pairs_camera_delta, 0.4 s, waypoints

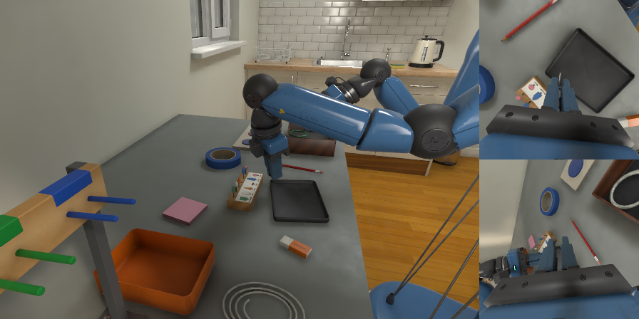R 194 -100 820, -76 59 27, 55 38 75, 14. L 89 32 725, 20 77 61, 42 49 -76, 9. Camera 409, 0 -90 -44

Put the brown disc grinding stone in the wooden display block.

R: position x=+0 y=+0 z=+0 rotation rx=+0.0 ry=+0.0 rz=+0.1 | L: position x=-23 y=-10 z=-3 rotation rx=-2.4 ry=-2.7 rz=+35.7 grip=-1
